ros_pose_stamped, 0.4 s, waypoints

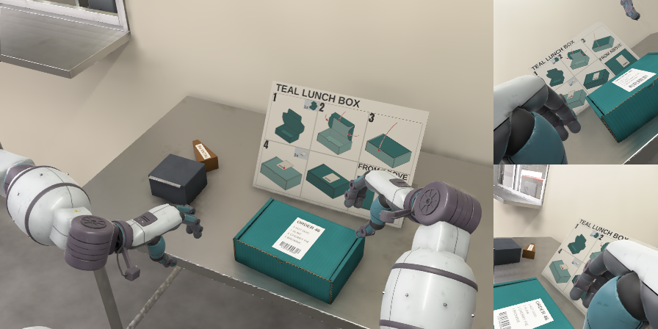R 723 -517 204, 9 45 -89, 83 46 31, 50, tips 21 22 153, 30 93 154, 6 93 155. L 590 -159 122, 40 -14 -91, -86 29 -42, 59, tips 21 -18 153, 30 -98 155, 6 -98 155. Base. Camera -169 -669 1023, 73 33 -61, 38 -93 -5
right_pose: {position: {x: 0.7229, y: -0.5167, z: 0.2043}, orientation: {x: -0.469, y: -0.851, z: -0.223, w: 0.070}}
right_gripper: {position: 0.0503}
right_thumb: {thumb_x: 0.0211, thumb_y: 0.0223, thumb_z: 0.1534}
right_index: {index_x: 0.0303, index_y: 0.0928, index_z: 0.1544}
right_middle: {middle_x: 0.0059, middle_y: 0.0931, middle_z: 0.1546}
left_pose: {position: {x: 0.5902, y: -0.1592, z: 0.1219}, orientation: {x: -0.567, y: 0.795, z: -0.176, w: 0.125}}
left_gripper: {position: 0.0594}
left_thumb: {thumb_x: 0.0211, thumb_y: -0.0180, thumb_z: 0.1530}
left_index: {index_x: 0.0301, index_y: -0.0977, index_z: 0.1546}
left_middle: {middle_x: 0.0061, middle_y: -0.0979, middle_z: 0.1547}
base: {forward: 0.0000, left: 0.0000, turn_left: 0.000}

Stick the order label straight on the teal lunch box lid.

finished: true
